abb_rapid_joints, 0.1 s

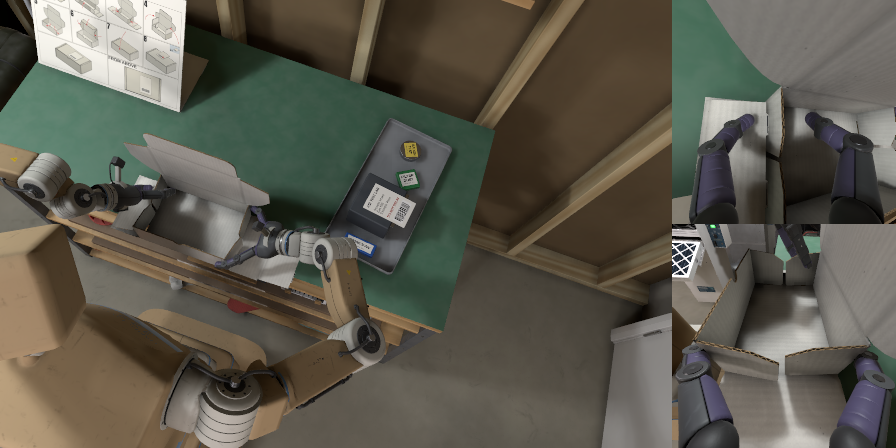R joints 48 40 -58 86 -54 21 122, 398 -98 46, 1 88 -47, 100 -1 -1, 126, tips 0 -85 139, 0 82 140. L joints 81 35 -104 121 -40 -50 -108, 437 109 58, 61 -34 -72, 1 -90 44, 60, tips 0 33 146, 0 -44 149. Torso joints 490. Base. Camera 39 -371 1230, 37 3 -93, 32 -94 9
T_ROB_R: MoveAbsJ [47.9,40.4,-58.4,85.6,-53.7,21.4,122.5], vmax, fine, tool0;
T_ROB_R: g_MoveTo 126.1;
T_ROB_R: Set_thumb [0.0,-85.1,138.8];
T_ROB_R: Set_index [0.0,81.8,140.3];
T_ROB_L: MoveAbsJ [80.8,35.3,-103.5,121.2,-39.6,-50.0,-108.3], vmax, fine, tool0;
T_ROB_L: g_MoveTo 60.5;
T_ROB_L: Set_thumb [0.0,33.3,146.4];
T_ROB_L: Set_index [0.0,-43.8,149.3];
Set_torso [490.4];
Set_base [0.0,0.0,0.0];

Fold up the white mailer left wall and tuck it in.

T_ROB_R: MoveAbsJ [47.7,40.3,-58.7,85.0,-53.6,21.7,121.8], vmax, fine, tool0;
T_ROB_R: Set_thumb [0.0,-71.1,145.3];
T_ROB_R: Set_index [0.0,59.5,148.4];
T_ROB_L: MoveAbsJ [75.9,51.9,-102.0,121.2,-17.4,-29.2,-125.4], vmax, fine, tool0;
T_ROB_L: g_MoveTo 64.1;
T_ROB_L: Set_index [0.0,-46.8,149.3];
Set_base [0.0,0.1,0.0];
